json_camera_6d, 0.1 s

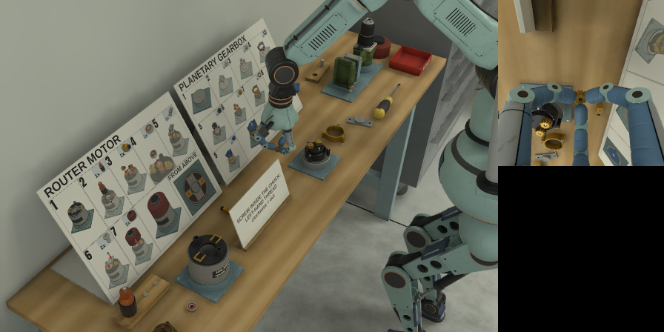R 78 -46 1591, 0 76 65, -52 -56 65, 14, tips 0 -16 133, 13 7 133, -13 7 132. Base. Camera 1086, 0 -75 -66
{"arm": {"position": [0.078, -0.046, 1.591], "rotation": [-0.852, 0.343, -0.395, -0.523, -0.557, 0.645], "gripper": 0.014, "thumb": [0.000, -0.016, 0.133], "index": [0.013, 0.007, 0.133], "middle": [-0.013, 0.007, 0.132]}, "base": [0.000, 0.000, 0.000]}

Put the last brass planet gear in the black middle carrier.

{"arm": {"position": [0.127, -0.061, 1.587], "rotation": [-0.868, 0.331, -0.370, -0.497, -0.563, 0.660], "gripper": 0.000, "thumb": [0.000, -0.012, 0.130], "index": [0.007, 0.003, 0.129], "middle": [-0.007, 0.004, 0.128]}, "base": [0.000, 0.000, 0.000]}
